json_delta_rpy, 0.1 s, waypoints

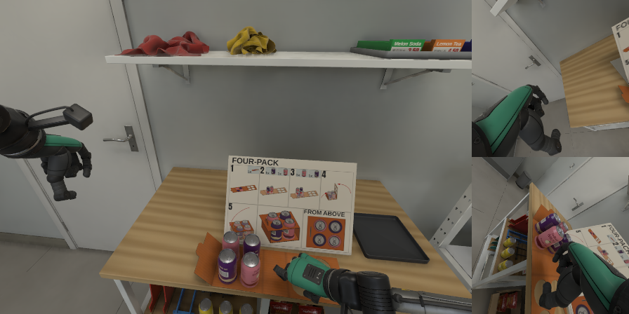R 373 -200 909, 30 -6 -95, 66 74 16, 28, tips 16 17 107, 16 77 108, 6 44 74, -10 40 66, -21 39 59. L 471 259 1205, -1 0 -100, -100 -9 1, 37, tips 15 -11 112, 15 -82 113, 6 -43 74, -10 -41 66, -21 -39 59. Base. Camera 98 -12 1468, 86 -11 -50, -12 -99 0

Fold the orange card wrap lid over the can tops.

{"right": {"position": {"x": 0.5, "y": -27.3, "z": -3.3}, "rotation": {"roll": 0.1, "pitch": 3.5, "yaw": 5.2}, "grip": 0.30, "thumb": {"thumb_x": 0.0, "thumb_y": -0.3, "thumb_z": 0.0}, "index": {"index_x": -0.1, "index_y": 1.7, "index_z": -0.3}, "middle": {"middle_x": 0.0, "middle_y": 0.0, "middle_z": -0.8}, "ring": {"ring_x": -0.1, "ring_y": 0.0, "ring_z": -0.2}, "little": {"little_x": -0.4, "little_y": 0.0, "little_z": -1.5}}, "left": {"position": {"x": -0.6, "y": 0.4, "z": -0.2}, "rotation": {"roll": 0.0, "pitch": -0.1, "yaw": 0.0}, "thumb": {"thumb_x": -0.6, "thumb_y": -0.4, "thumb_z": -0.5}, "index": {"index_x": -0.2, "index_y": -0.3, "index_z": -0.2}, "middle": {"middle_x": 0.0, "middle_y": -0.1, "middle_z": -1.2}, "ring": {"ring_x": 0.0, "ring_y": -0.1, "ring_z": 0.0}, "little": {"little_x": 0.2, "little_y": 0.1, "little_z": 0.0}}, "base": {"forward": -0.2, "left": 0.0, "turn_left": 0.0}}
